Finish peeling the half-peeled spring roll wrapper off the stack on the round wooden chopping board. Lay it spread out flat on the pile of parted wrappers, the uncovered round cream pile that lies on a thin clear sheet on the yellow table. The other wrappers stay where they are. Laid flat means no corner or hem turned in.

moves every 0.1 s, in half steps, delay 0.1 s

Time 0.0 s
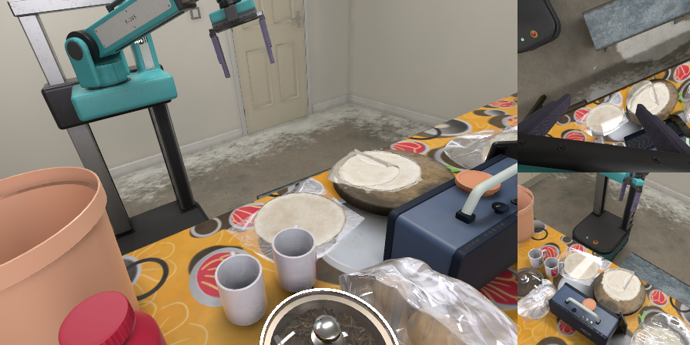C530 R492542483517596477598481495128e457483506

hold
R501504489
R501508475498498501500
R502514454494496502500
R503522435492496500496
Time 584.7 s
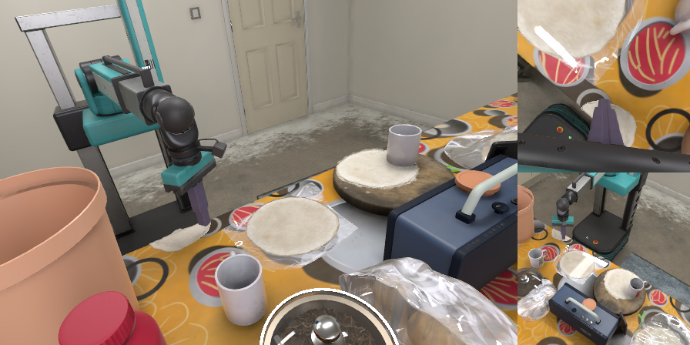C530 R455611396500600500454500411000e441542417

R487480499500500500540
R496494499500500500540
R500500500501500502540
R500500500501500502529
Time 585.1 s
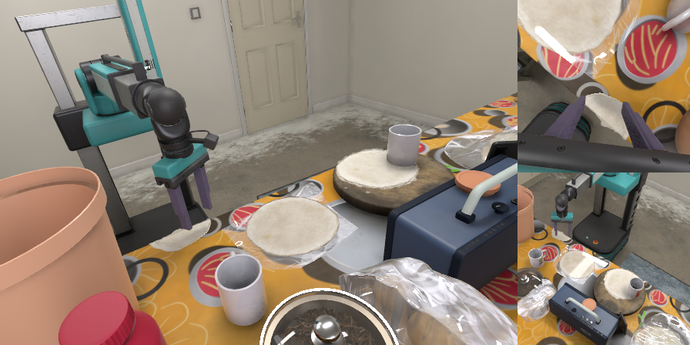C530 R453607396500600500454500411082e438537417

hold
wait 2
R499500502500504500500
R495502504500506500495
R493502504500510500500
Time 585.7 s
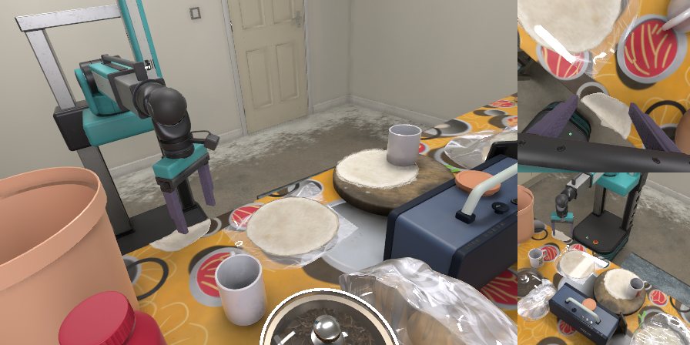C530 R452607397499600500453500412100e439537417

R493502504500514500487
R493502504500520500500
R491504507500524500477
R490504507500530500500
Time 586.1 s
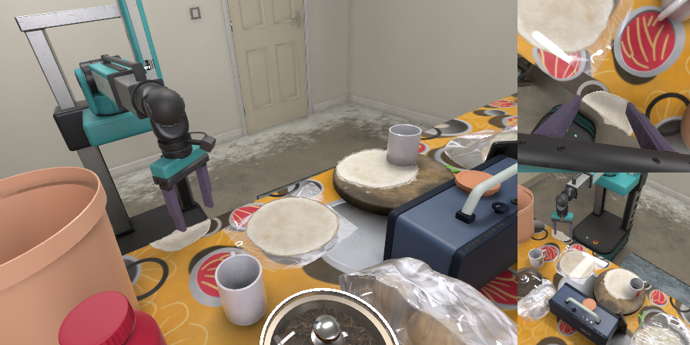C530 R451608397499600500445500417087e437538418

R488504508500534500489
R488504508500536500500
R488506508500536500494
R490506507500532500500
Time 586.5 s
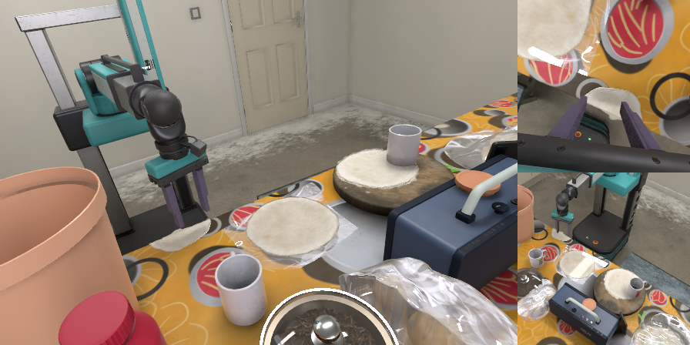C530 R449608399499600500427500432065e435539420

R491506505500528500500
R491506505500522500500
R493506504500518500500
R495506504500510500500
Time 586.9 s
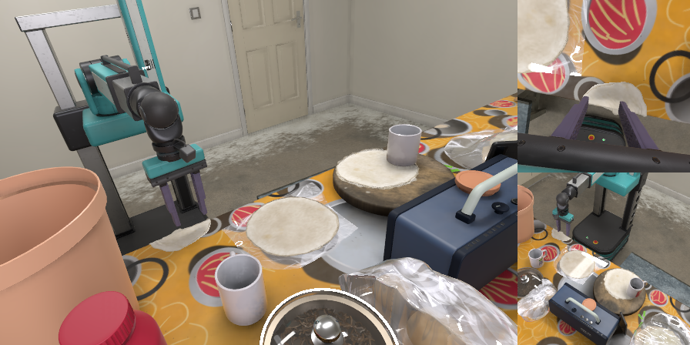C530 R447610400499600500414500449059e433540421

R497508503500506500500
R497514503
R498522501500500500504
R500528500
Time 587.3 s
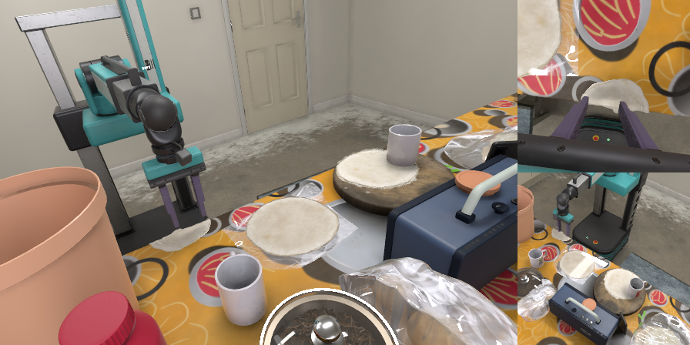C530 R446612401500600500411500454059e432541422

R502528499500500500506
R500524500
R500520500
R500512500
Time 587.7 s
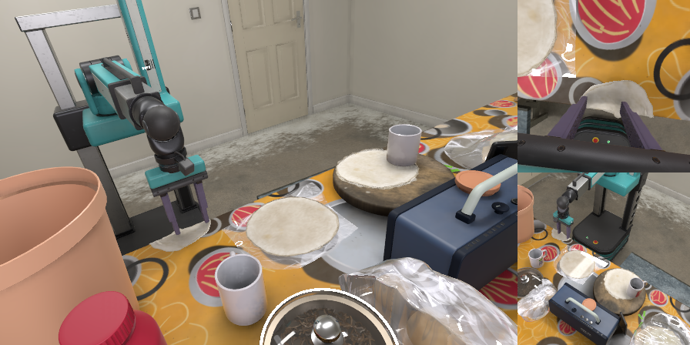C530 R446617401499600500411500454065e432546422

hold
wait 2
R500502500
R500508500
R500512500
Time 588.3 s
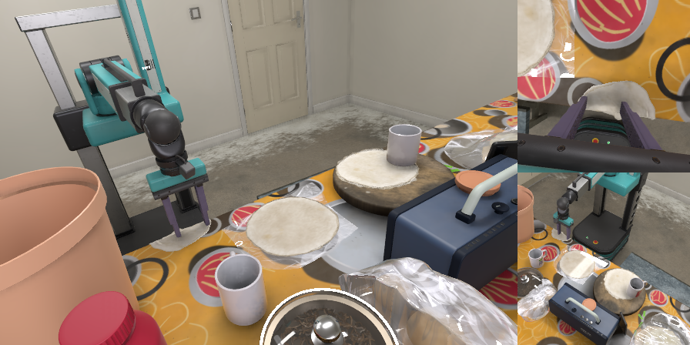C530 R446619401500600500411500454065e432547422

R500512500
R500514500
hold
R500516500
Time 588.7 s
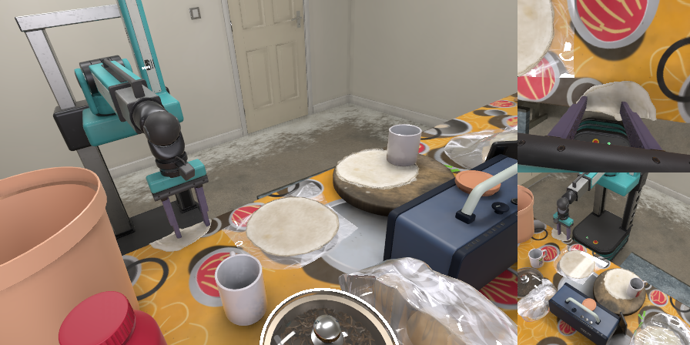C530 R446620401500600500411500454065e432548422

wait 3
R500514500502500499500
R500516500502500499505
R502516501
R505516503500500500510
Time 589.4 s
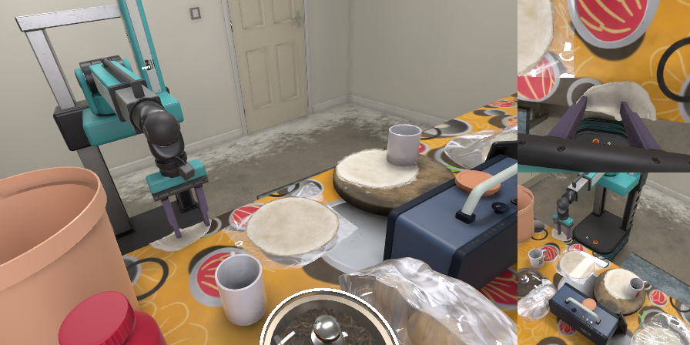C530 R446620401500600500411500454065e432548422

R507516502
R507516502502500499505
R509516504
R509516504502500499506
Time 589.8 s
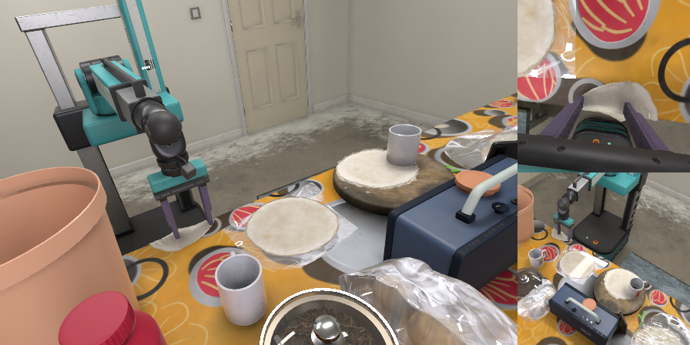C530 R446620401500600500411500454078e433548422

R510516506
R507516504502500499506
R509516504
R507516504501500498504
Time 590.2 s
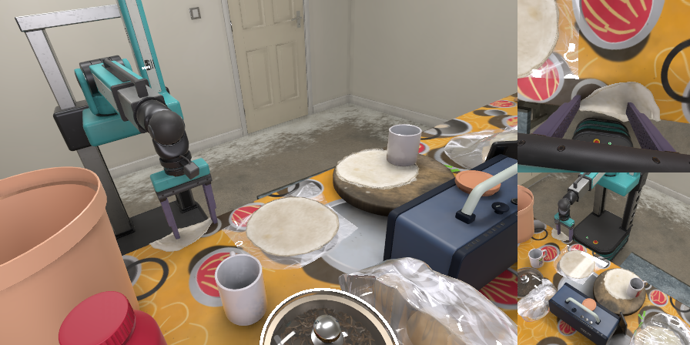C530 R448620402500600500411500454090e434548422

R507516504
R507516504501500498505
R509516504502500499500
R507516504
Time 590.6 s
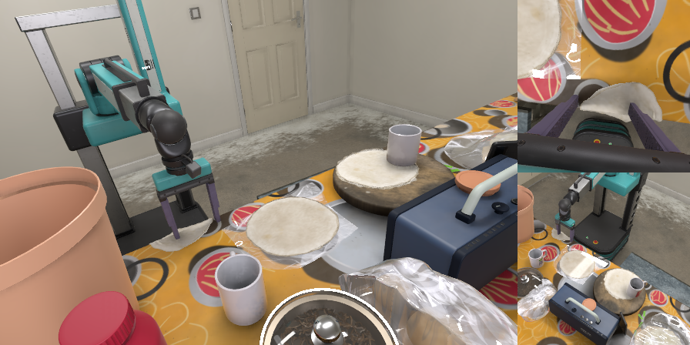C530 R448620402500600499411500454099e435548423

hold
hold
hold
R504492501
R508480500
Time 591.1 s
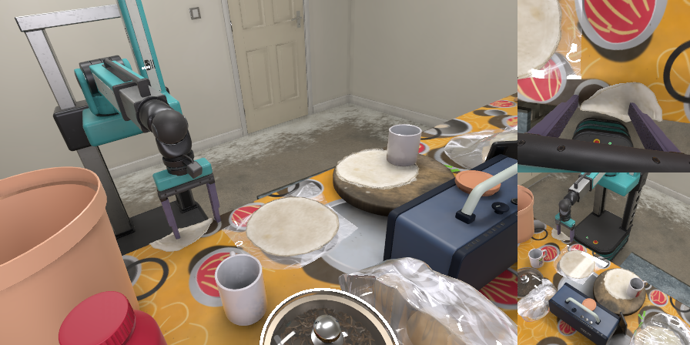C530 R449620402499600499411499454098e435548423

R508462498
R508448498501500498500
R509446495
R507456494501500498500
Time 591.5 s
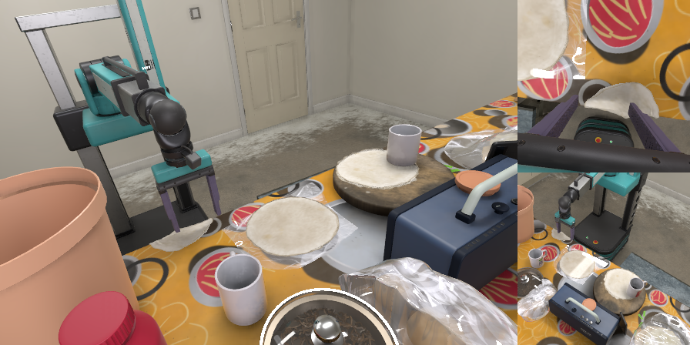C530 R450613402500600500411501453099e436542422

R503474497
hold
hold
hold
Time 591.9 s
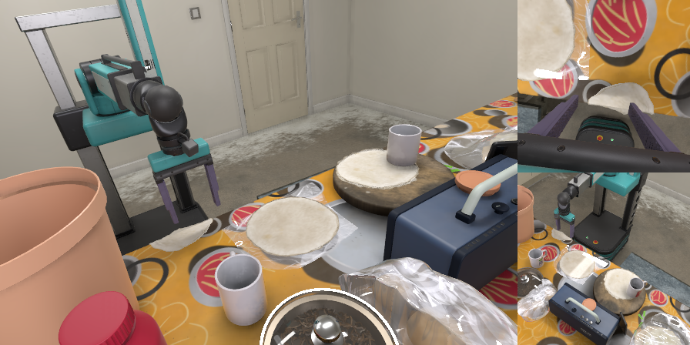C530 R451607402502600501411502453099e436537421

R501500498500496500500
R501502496500492500497
R501504496500488500500
R500504494498486501500
R500504494498482501500
